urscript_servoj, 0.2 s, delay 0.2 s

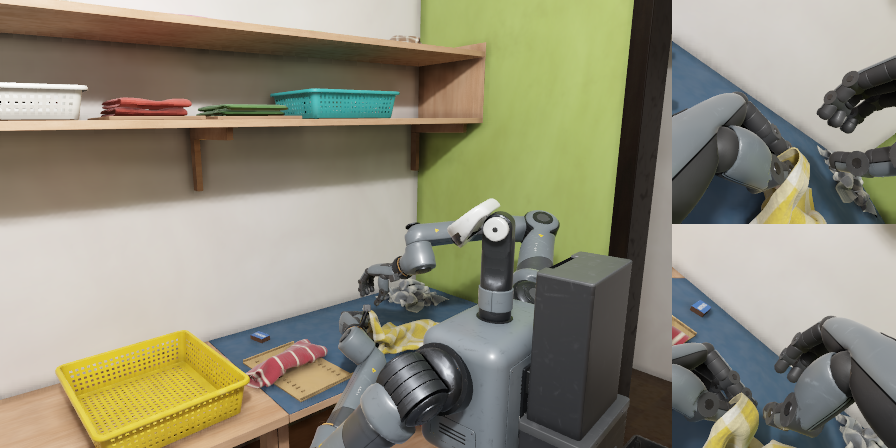R joints 124 92 -104 128 -115 58 -107, 529 -162 166, 35 -1 -94, 94 0 35, 34, tips 17 21 123, 26 72 124, 6 72 124, -15 72 121. L joints 30 25 -51 116 -4 -37 126, 534 -147 103, 13 -98 -17, -99 -13 0, 0, tips 16 -38 125, 24 -51 125, 6 -50 126, -13 -47 121. Torso joints 467. Base. Camera -389 834 663, 72 -67 -20, -69 -73 -2
servoj([2.1703, 1.6110, -1.8089, 2.2421, -2.0057, 1.0188, -1.8762]) # right
rq_move(164) # right
set_thumb([0.017, 0.021, 0.123]) # right
set_index([0.026, 0.072, 0.124]) # right
set_middle([0.006, 0.072, 0.124]) # right
set_ring([-0.015, 0.072, 0.121]) # right
servoj([0.5281, 0.4305, -0.8966, 2.0291, -0.0626, -0.6522, 2.2041]) # left
rq_move(255) # left
set_thumb([0.016, -0.038, 0.125]) # left
set_index([0.024, -0.051, 0.125]) # left
set_middle([0.006, -0.050, 0.126]) # left
set_ring([-0.013, -0.047, 0.121]) # left
set_torso([0.467])
set_base([0.000, 0.000, 0.0000])

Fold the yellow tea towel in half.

servoj([2.1940, 1.7521, -1.7930, 2.2517, -1.9098, 0.9951, -1.9941]) # right
set_index([0.026, 0.073, 0.124]) # right
servoj([0.5855, 0.5965, -0.8698, 2.1762, 0.0644, -0.7502, 2.1788]) # left
set_thumb([0.019, -0.059, 0.117]) # left
set_index([0.023, -0.039, 0.120]) # left
set_middle([0.006, -0.043, 0.122]) # left
set_base([0.000, 0.000, -0.0002])
